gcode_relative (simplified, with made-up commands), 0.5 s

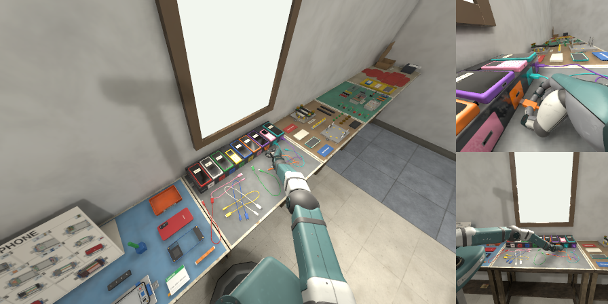R 639 601 -3, 3 75 -66, 100 -2 2, 4, tips 19 33 106, 19 59 108, 6 46 67. Base. Head 52 50. Camera -14 232 826, 40 51 -77, 79 -62 0

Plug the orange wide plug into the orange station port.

G91 G1 X1.4 Y-10.3 Z10.4 A-1.8 B-0.1 C0.5 S0.0
M100 (thumb) 1.1 2.5 -2.0
M100 (index) 0.9 -2.8 -2.5
M100 (middle) 0.7 0.6 -2.2
